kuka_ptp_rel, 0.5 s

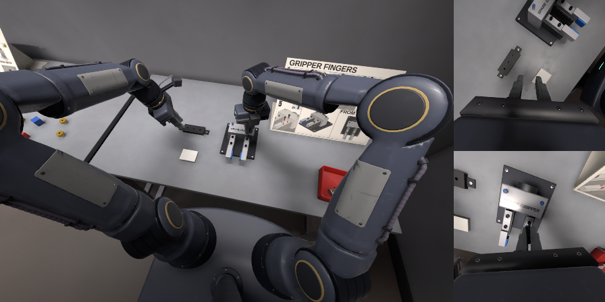R joints -24 44 15 83 -29 69 26, 462 29 120, -1 0 -100, 40 -91 0, 4. L joints 35 6 23 109 -3 55 -71, 409 279 157, 18 -29 -94, -85 -52 0, 25. Torso joints 525. Base. Head 13 58. Camera 39 17 644, 51 12 -85, 23 -97 0

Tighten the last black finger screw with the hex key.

R: PTP_REL {A1 -8.95, A2 -0.93, A3 -13.86, A4 0.35, A5 9.44, A6 -3.06, A7 52.11}
R: GRIP(0.0)
